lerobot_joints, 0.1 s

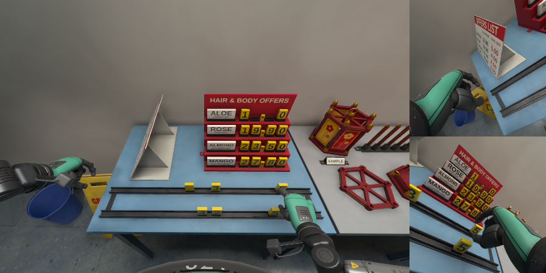R joints 25 76 -94 129 -45 -68 118, 308 -255 108, 44 -4 -90, 90 -8 44, 5, tips 14 39 124, 21 82 126, 5 36 72, -10 40 66, -22 39 59. L joints 58 102 -91 128 39 -33 55, 346 378 186, 0 0 -100, -100 0 0, 5, tips 15 -39 124, 21 -82 125, 6 -37 72, -10 -40 66, -22 -39 60. Torso joints 428. Base. Head 0 46. Camera 82 0 669, 70 0 -72, 0 -100 0
{"right_j1.pos": 25.2, "right_j2.pos": 76.4, "right_j3.pos": -93.5, "right_j4.pos": 129.4, "right_j5.pos": -45.2, "right_j6.pos": -67.7, "right_j7.pos": 118.4, "right_grip.pos": 6, "right_thumb_x.pos": 14.0, "right_thumb_y.pos": 38.7, "right_thumb_z.pos": 124.0, "right_index_x.pos": 21.5, "right_index_y.pos": 82.2, "right_index_z.pos": 126.0, "right_middle_x.pos": 5.3, "right_middle_y.pos": 35.8, "right_middle_z.pos": 72.1, "right_ring_x.pos": -9.9, "right_ring_y.pos": 40.3, "right_ring_z.pos": 65.8, "right_little_x.pos": -21.7, "right_little_y.pos": 39.1, "right_little_z.pos": 59.4, "left_j1.pos": 58.2, "left_j2.pos": 101.6, "left_j3.pos": -91.2, "left_j4.pos": 128.2, "left_j5.pos": 39.2, "left_j6.pos": -32.8, "left_j7.pos": 55.1, "left_grip.pos": 6, "left_thumb_x.pos": 14.9, "left_thumb_y.pos": -38.6, "left_thumb_z.pos": 124.4, "left_index_x.pos": 20.9, "left_index_y.pos": -81.5, "left_index_z.pos": 125.5, "left_middle_x.pos": 5.6, "left_middle_y.pos": -36.5, "left_middle_z.pos": 72.3, "left_ring_x.pos": -9.8, "left_ring_y.pos": -40.3, "left_ring_z.pos": 66.1, "left_little_x.pos": -21.6, "left_little_y.pos": -39.0, "left_little_z.pos": 59.8, "t1.pos": 428.1, "forward.pos": 0.0, "left.pos": 0.0, "turn_left.pos": 0.0, "pan.pos": 0.0, "tilt.pos": 45.8}

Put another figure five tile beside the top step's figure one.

{"right_j1.pos": 23.5, "right_j2.pos": 72.9, "right_j3.pos": -96.7, "right_j4.pos": 123.6, "right_j5.pos": -49.9, "right_j6.pos": -69.0, "right_j7.pos": 122.9, "right_grip.pos": 5, "right_thumb_x.pos": 13.8, "right_thumb_y.pos": 38.6, "right_thumb_z.pos": 124.1, "right_index_x.pos": 21.5, "right_index_y.pos": 82.0, "right_index_z.pos": 126.0, "right_middle_x.pos": 5.4, "right_middle_y.pos": 35.8, "right_middle_z.pos": 72.1, "right_ring_x.pos": -9.9, "right_ring_y.pos": 40.3, "right_ring_z.pos": 65.4, "right_little_x.pos": -21.4, "right_little_y.pos": 39.4, "right_little_z.pos": 59.3, "left_j1.pos": 58.2, "left_j2.pos": 101.6, "left_j3.pos": -91.2, "left_j4.pos": 128.1, "left_j5.pos": 39.4, "left_j6.pos": -32.9, "left_j7.pos": 54.9, "left_grip.pos": 5, "left_thumb_x.pos": 14.8, "left_thumb_y.pos": -39.3, "left_thumb_z.pos": 123.6, "left_index_x.pos": 21.2, "left_index_y.pos": -82.0, "left_index_z.pos": 125.6, "left_middle_x.pos": 5.6, "left_middle_y.pos": -36.6, "left_middle_z.pos": 72.3, "left_ring_x.pos": -9.9, "left_ring_y.pos": -40.9, "left_ring_z.pos": 65.3, "left_little_x.pos": -21.4, "left_little_y.pos": -39.0, "left_little_z.pos": 59.9, "t1.pos": 427.8, "forward.pos": 0.1, "left.pos": 0.0, "turn_left.pos": 0.0, "pan.pos": 0.0, "tilt.pos": 45.8}
